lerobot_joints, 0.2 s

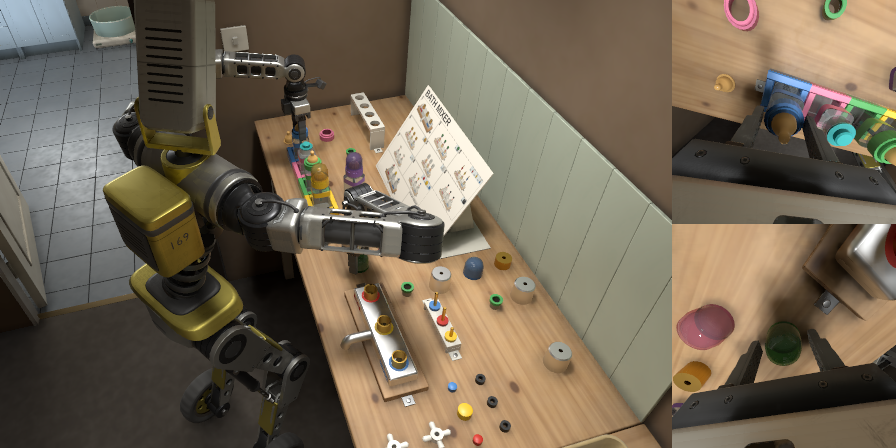R joints 97 62 -123 130 -105 68 143, 314 -239 26, 0 0 -100, -96 -29 0, 64. L joints 97 33 -104 77 98 -82 -165, 532 191 118, 0 0 -100, -46 -89 0, 55. Torso joints 408. Base. Camera -417 -860 1076, 52 50 -69, 67 -74 -3
{"right_j1.pos": 97.4, "right_j2.pos": 62.4, "right_j3.pos": -123.3, "right_j4.pos": 129.7, "right_j5.pos": -105.1, "right_j6.pos": 67.6, "right_j7.pos": 142.6, "right_grip.pos": 59, "left_j1.pos": 96.5, "left_j2.pos": 33.1, "left_j3.pos": -103.5, "left_j4.pos": 76.6, "left_j5.pos": 97.7, "left_j6.pos": -81.8, "left_j7.pos": -165.1, "left_grip.pos": 50, "t1.pos": 407.6, "forward.pos": 0.0, "left.pos": 0.0, "turn_left.pos": 0.0}

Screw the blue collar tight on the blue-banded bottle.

{"right_j1.pos": 96.8, "right_j2.pos": 62.1, "right_j3.pos": -123.5, "right_j4.pos": 129.4, "right_j5.pos": -105.8, "right_j6.pos": 67.2, "right_j7.pos": 142.9, "right_grip.pos": 39, "left_j1.pos": 96.5, "left_j2.pos": 33.0, "left_j3.pos": -103.5, "left_j4.pos": 76.6, "left_j5.pos": 97.7, "left_j6.pos": -81.8, "left_j7.pos": -165.6, "left_grip.pos": 55, "t1.pos": 407.6, "forward.pos": 0.0, "left.pos": 0.0, "turn_left.pos": 0.0}
